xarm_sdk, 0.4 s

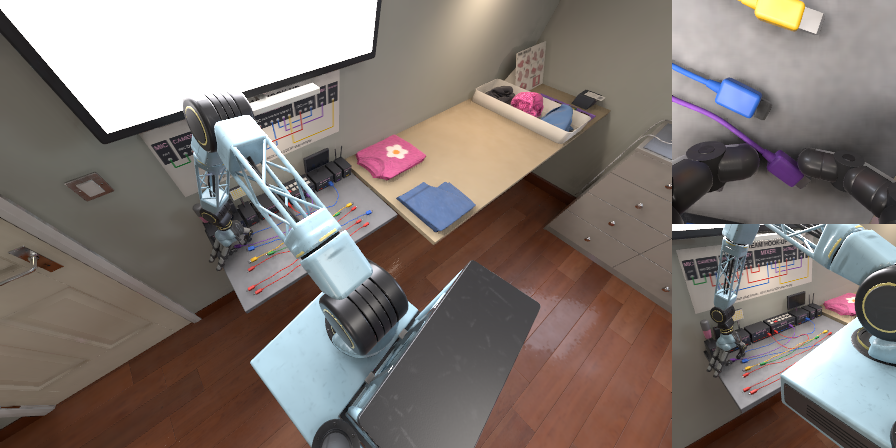R 716 46 4, -1 0 -100, -3 100 0, 29, tips 0 -31 157, 30 122 159, 0 21 160, -30 122 160. Base. Camera -9 151 994, 41 -42 -81, -72 -69 0
arm.set_servo_cartesian([715.8, 46.5, 3.6, 179.9, -0.8, -178.4])
arm.set_gripper_position(159)
arm.move_thumb(0.0, -31.1, 157.1)
arm.move_index(30.3, 122.0, 159.5)
arm.move_middle(0.0, 20.7, 160.1)
arm.move_ring(-30.3, 121.9, 159.5)
base.move(0.0, 0.0, 0.0)

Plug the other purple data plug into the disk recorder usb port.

arm.set_servo_cartesian([716.3, 38.8, 3.2, 179.8, -0.9, -181.4])
arm.set_gripper_position(58)
arm.move_thumb(0.0, -22.3, 157.7)
arm.move_index(30.3, 124.3, 157.3)
arm.move_middle(0.0, 14.2, 160.0)
arm.move_ring(-30.3, 124.4, 157.2)
